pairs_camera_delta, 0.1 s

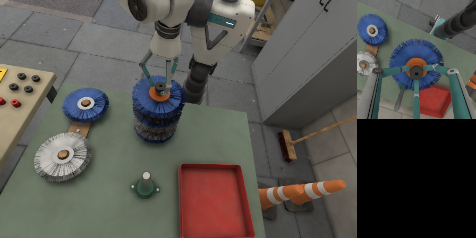R -62 -113 623, -17 52 84, 97 26 4, 42, tips 0 -27 199, 24 14 199, -24 14 199. Base. Camera 782, 17 -52 -84

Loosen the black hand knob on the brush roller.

position x=+1 y=+0 z=+0 rotation rx=+0.0 ry=+0.0 rz=-0.1 grip=-9 thumb thumb_x=+0 thumb_y=+5 thumb_z=+0 index index_x=-5 index_y=-3 index_z=+0 middle middle_x=+5 middle_y=-3 middle_z=+0
